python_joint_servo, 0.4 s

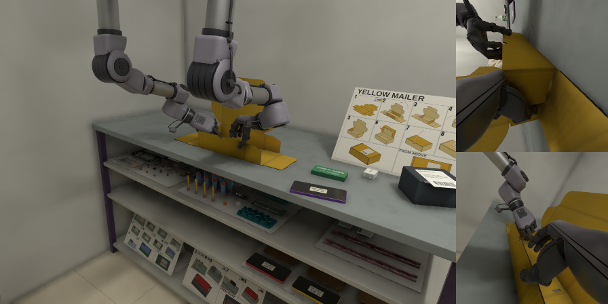R joints -15 -2 97 62 -67 -77, 322 -64 72, 6 45 -89, 46 78 42, 47, tips 15 15 124, 23 78 126, 5 78 126, -14 78 122, -35 78 109. L joints -12 -5 86 56 -44 -143, 412 113 24, 76 -1 -65, 1 100 0, 0, tips 12 -39 124, 21 -51 125, 5 -50 124, -12 -43 55, -28 -40 50. Torso joints 647. Base. Camera -562 -643 406, 77 54 -34, 58 -81 3
right.servo_j([-0.259, -0.031, 1.688, 1.081, -1.177, -1.344])
right.gripper.move(0.047)
right.move_thumb(0.015, 0.015, 0.124)
right.move_index(0.023, 0.078, 0.126)
right.move_middle(0.005, 0.078, 0.126)
right.move_ring(-0.014, 0.078, 0.122)
right.move_little(-0.035, 0.078, 0.109)
left.servo_j([-0.205, -0.090, 1.500, 0.975, -0.762, -2.495])
left.gripper.move(0.000)
left.move_thumb(0.012, -0.039, 0.124)
left.move_index(0.021, -0.051, 0.125)
left.move_middle(0.005, -0.050, 0.124)
left.move_ring(-0.012, -0.043, 0.055)
left.move_little(-0.028, -0.040, 0.050)
torso.move(0.647)
base.move(0.000, 0.000, 0.000)

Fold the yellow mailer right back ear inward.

right.servo_j([-0.293, -0.023, 1.749, 1.065, -1.181, -1.304])
right.gripper.move(0.046)
right.move_thumb(0.014, 0.017, 0.124)
right.move_little(-0.034, 0.078, 0.110)
left.servo_j([-0.195, -0.083, 1.450, 1.023, -0.746, -2.552])
left.move_thumb(0.021, -0.079, 0.100)
left.move_index(0.019, -0.029, 0.113)
left.move_middle(0.005, -0.033, 0.114)
torso.move(0.646)
